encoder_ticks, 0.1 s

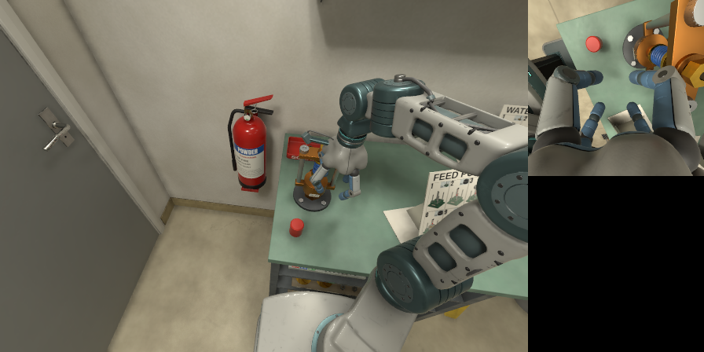R joints 36 -64 -8 120 0 68 87, 438 34 1036, 0 0 -100, 52 -86 0, 66, tips 0 -42 157, 43 0 157, 0 43 157, -43 0 157. Torso joints 593. Base. Camera 15 173 1560, 62 8 -78, 13 -99 0
2456,1314,1953,3413,2052,2827,3039,66,0,-42,157,43,0,157,0,43,157,-43,0,157,593,0,0,2048

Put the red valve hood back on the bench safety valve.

2452,1268,1976,3458,2047,2757,2782,66,0,-43,157,42,0,157,0,42,157,-43,0,157,593,0,0,2048
